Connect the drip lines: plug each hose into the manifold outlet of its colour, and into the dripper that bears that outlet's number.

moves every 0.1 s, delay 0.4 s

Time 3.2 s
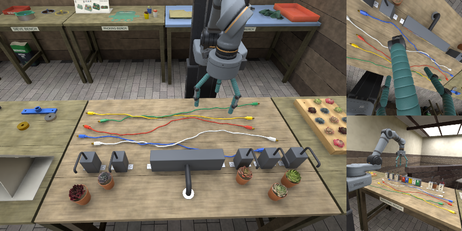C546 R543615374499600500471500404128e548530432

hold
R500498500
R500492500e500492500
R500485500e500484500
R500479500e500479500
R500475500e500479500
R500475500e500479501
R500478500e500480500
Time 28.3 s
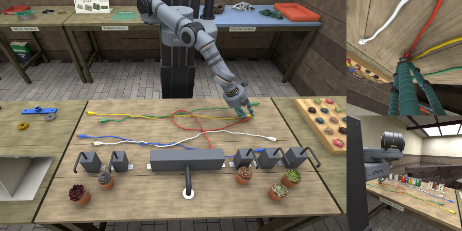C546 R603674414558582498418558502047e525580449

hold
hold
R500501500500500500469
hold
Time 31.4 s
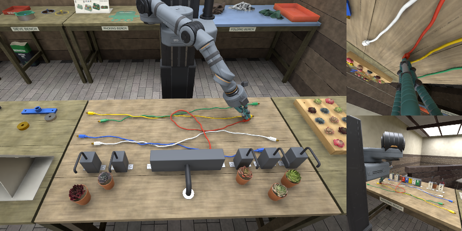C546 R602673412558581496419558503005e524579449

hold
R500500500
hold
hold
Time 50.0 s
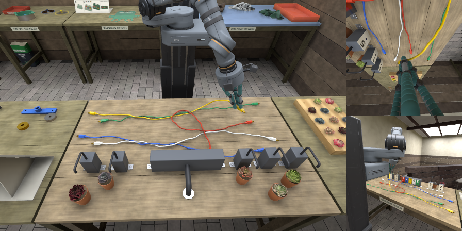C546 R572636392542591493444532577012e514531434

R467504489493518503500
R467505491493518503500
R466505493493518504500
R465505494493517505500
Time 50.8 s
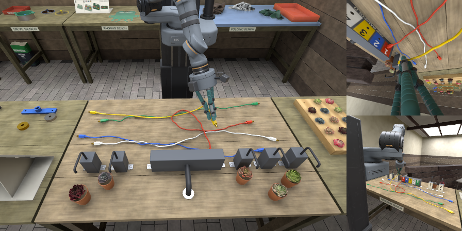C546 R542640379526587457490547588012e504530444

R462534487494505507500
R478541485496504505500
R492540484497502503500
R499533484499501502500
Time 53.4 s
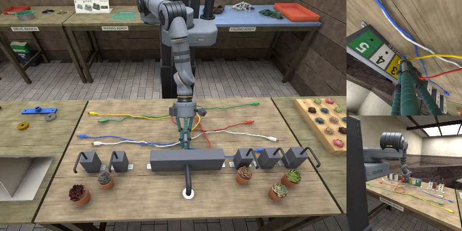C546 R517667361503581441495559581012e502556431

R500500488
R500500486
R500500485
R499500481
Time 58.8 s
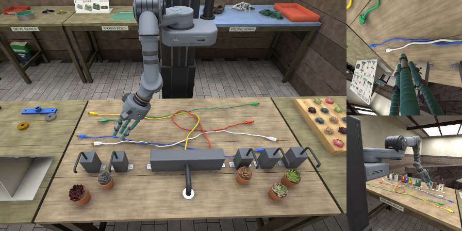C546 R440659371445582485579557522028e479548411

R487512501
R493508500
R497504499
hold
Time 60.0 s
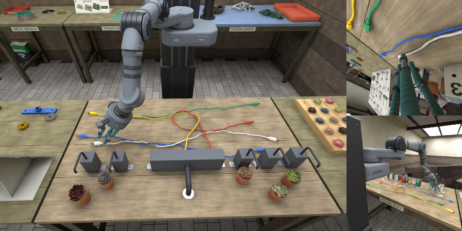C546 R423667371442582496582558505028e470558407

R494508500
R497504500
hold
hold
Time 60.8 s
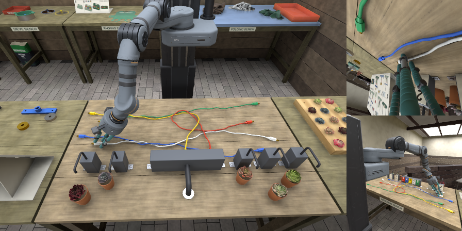C546 R417675371442582497582558505028e467566407

R500501500
hold
hold
hold
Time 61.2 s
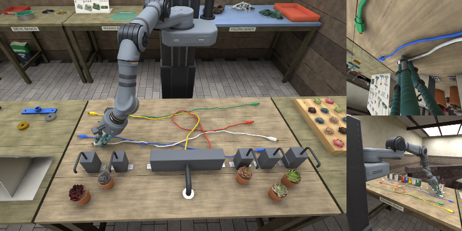C546 R417675371442582497582558505018e467567407

hold
hold
R499495500
R500487500e498488504
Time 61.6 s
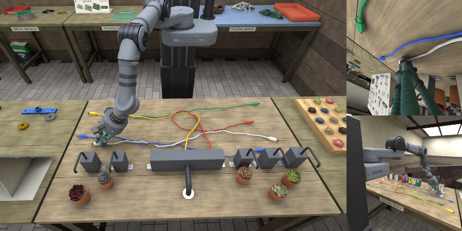C546 R417675371442581497581558505013e467567407

R500477500500499499500
R501468500500496500500
R503460499500490500500
R505456499500485500500
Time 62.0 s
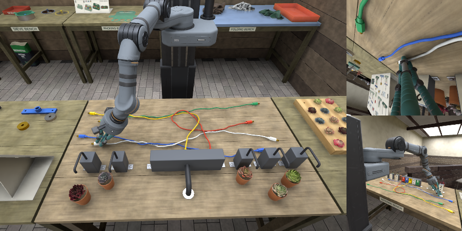C546 R417673371442582497582558505012e467564408

R509454500500483500500
R516455500500482500500
R526460500501482500500
R535468500501482501500
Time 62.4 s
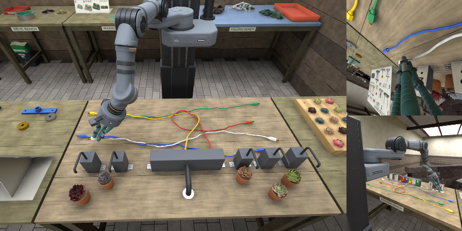C546 R418659371443582490581558513013e466547413

R543479500500481501500
R548488500500481500500e520486522
R550497500500481499500
R551503501500481499500
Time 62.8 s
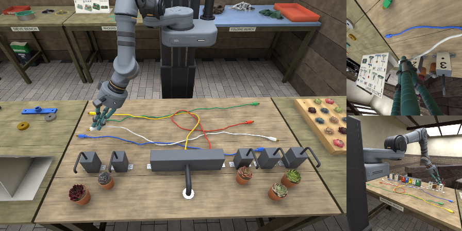C546 R426640371448581475574558534013e470529424

R551507500500481500500
R551508500500482500500
R551508501500481500500
R550507501500481500500
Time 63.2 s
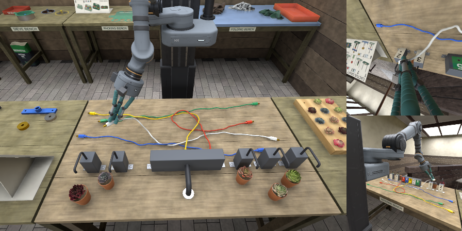C546 R447636372456581460561559553013e478526433

R550508501500481499500
R550510500500481499500e516508511
R549514499500481500500e516514511
R547518497500481500500
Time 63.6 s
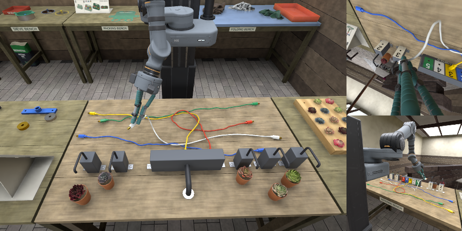C546 R469639374468580449543560568013e487527438

R541525494500481500500
R533531490500482499500
R520536486500484499500
R507537485499486499500
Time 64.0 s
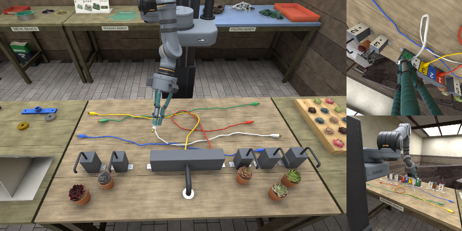C546 R490644375483580443522560577013e495533442

R500531485499491499500
R498523485
R498513486
R499506489500500500500
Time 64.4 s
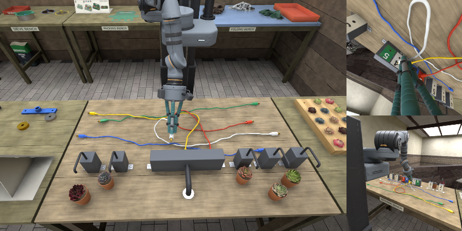C546 R503658371498580441502559580012e495548440

R499501494
hold
hold
R500500499
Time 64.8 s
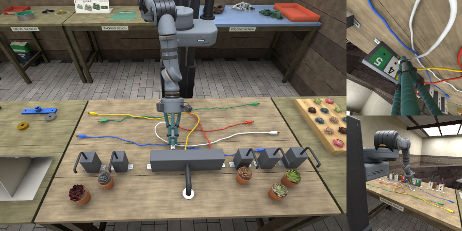C546 R503667365502580440498560580012e493556436

hold
hold
hold
hold
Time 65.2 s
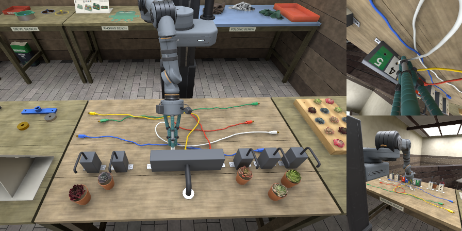C546 R503667364502580440497560580012e493556436

hold
R500500497500499500500
R501499494
R500499493
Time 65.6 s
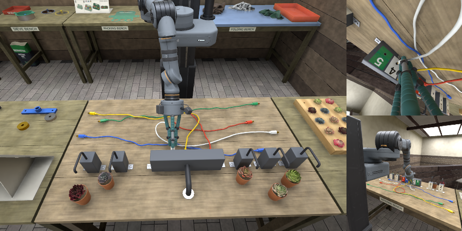C546 R503667364502580440498560580012e493556436

R500499493
R500500494
R500500494
R500499495
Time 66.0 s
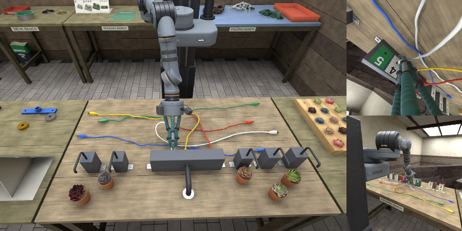C546 R503667362502580440497560580012e493556434

Re500504504
hold
hold
R500499492
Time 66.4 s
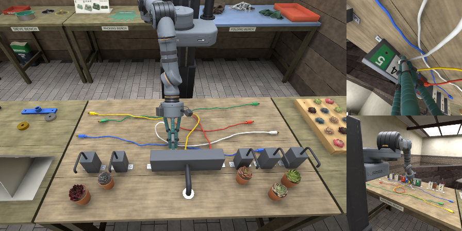C546 R503667360502581441497559581012e493556433

R500500488
R500500484
R500501484
R500501481e499507496
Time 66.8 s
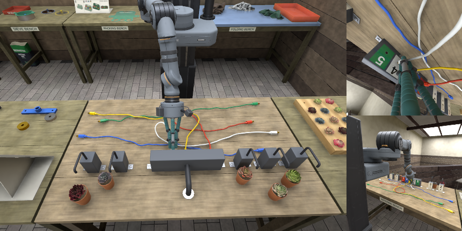C546 R503667360502581441497559581012e492557433

R500501477498500500500e499507495
R500500473
R500501472
R500501473
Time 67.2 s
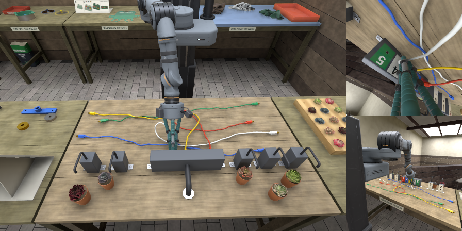C546 R503667359502582442496558582012e492558431

hold
hold
R500501482
R500501491
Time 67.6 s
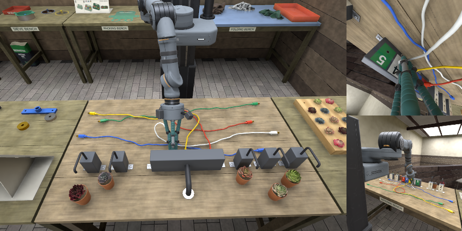C546 R503667358502583444496556583013e492557429

R500502497
R501502502
R501502503
hold
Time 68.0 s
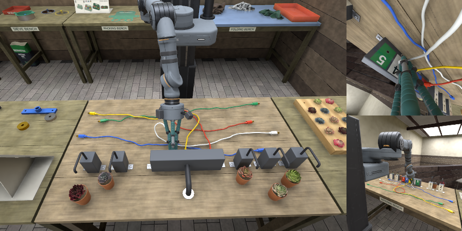C546 R503667358502582442496558582012e492557431

hold
R500500500500500500500
hold
hold
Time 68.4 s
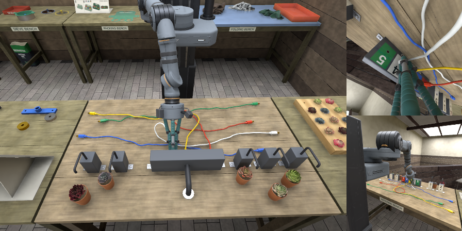C546 R503667358502580440497560580012e492559434

hold
hold
R500500500500500500515
hold
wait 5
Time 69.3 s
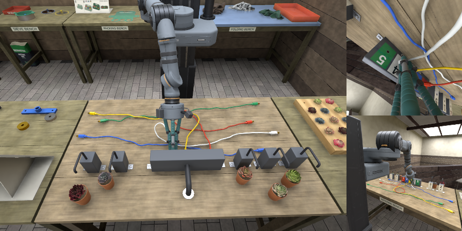C546 R503667358502580440497560580012e492559434

hold
R500498503
R500494508
R496489514501501500500
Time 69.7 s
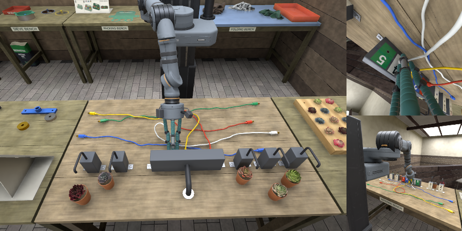C546 R503667358502580440497560580028e492559434

R489485519502503500500
R482486522502507499500
R475489524503513499500
R469493525505517499500
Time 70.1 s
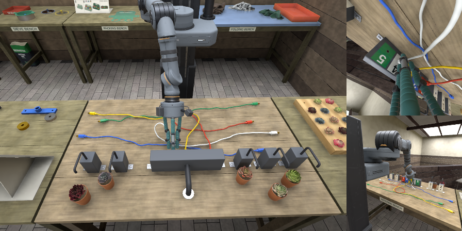C546 R503664361502580440497560580028e492556437

R466496524507518499500
R465498524507519499500
R465498523507519498500
R465499523507519498500
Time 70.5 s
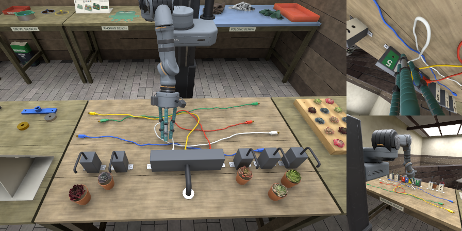C546 R492659371493583444511556582028e490546440

R465501523506519498500
R465501523505519498500
R465500523504519497500
R465500523503519498500
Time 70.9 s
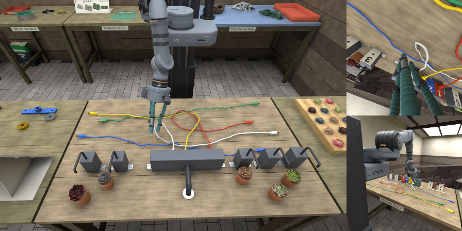C546 R477658380482588456536547581028e485539436

R465500522502518499500
R466500521501518501500
R465500522500519502500
R465500522498519503500
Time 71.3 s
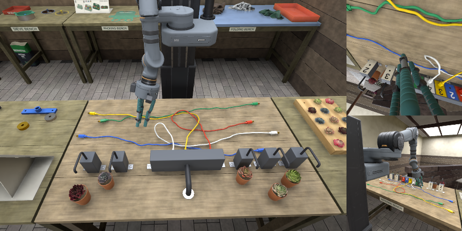C546 R461658389475591468559541570028e478535434

R465499522498518504500
R465499522498518505500
R465500522498519506500
R465500522499519506500e489509504
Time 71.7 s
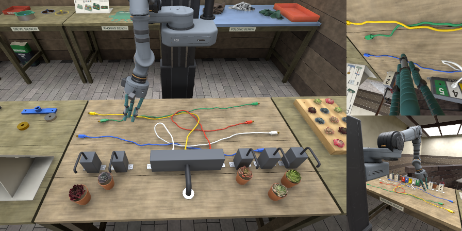C546 R445658398465590475575543550028e471535435

R465500522499518506500e488510503
R465501522499518506500
R465503521500518506500
R466506519500517504500
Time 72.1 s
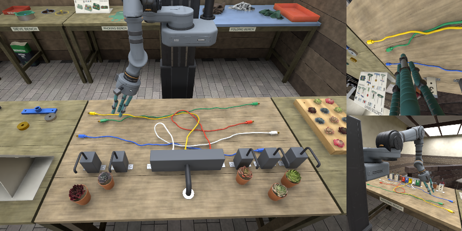C546 R429658407453587484583550527028e466537437

R466508519500516503500
R469510517500512502500
R476513511500506501500
R483513506500502501500
